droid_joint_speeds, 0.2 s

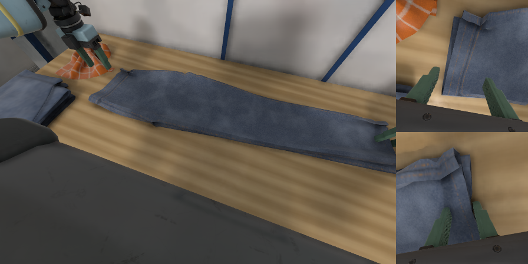R joints 91 40 -44 47 67 -93 -2, 629 -454 817, 4 18 -98, 1 -98 -18, 35. L joints 124 64 -99 67 -79 87 2, 547 530 909, 0 -12 -99, 0 -99 12, 70. Torso joints 385. Base. Head 20 58. Camera 186 23 1274, 50 18 -85, 34 -94 0

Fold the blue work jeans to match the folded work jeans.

[0.01, -0.01, 0.02, -0.04, 0.03, -0.01, -0.04, 0.68, 0.00, 0.00, 0.00, 0.00, 0.00, 0.00, 0.00, 0.36, 0.000, 0.000, 0.000, 0.00, 0.00, 0.00]
